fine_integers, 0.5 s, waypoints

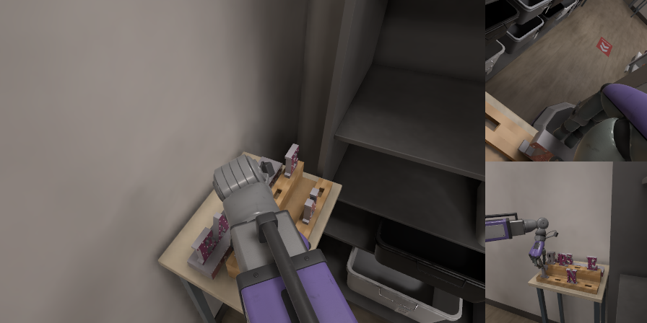R 393 -347 114, 19 2 -98, -98 -9 -19, 16, tips 15 31 122, 24 62 123, 6 63 123, -9 32 79, -18 32 71. Base. Camera 268 -102 673, 45 -54 -71, -81 -58 -7
39276,-34664,11373,-22149,20161,-1897,1605,1459,3122,12205,2363,6182,12270,639,6271,12295,-876,3159,7855,-1818,3241,7059,0,0,0

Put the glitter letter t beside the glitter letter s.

39284,-34587,10818,-22149,20155,-1906,0,1674,4519,11721,2274,5541,12147,545,5497,12035,-876,3059,7505,-1664,3140,6644,8,7,0
